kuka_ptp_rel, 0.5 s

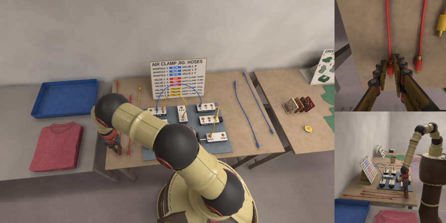R joints -40 50 37 70 13 28 -140, 451 398 34, -14 3 -99, -21 -98 0, 15. Torso joints 433. Base. Camera 45 180 1107, 49 -15 -86, -29 -96 1

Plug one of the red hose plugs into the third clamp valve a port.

PTP_REL {A1 0.95, A2 -15.27, A3 -1.72, A4 9.25, A5 -2.33, A6 7.46, A7 2.72}
GRIP(0.0)
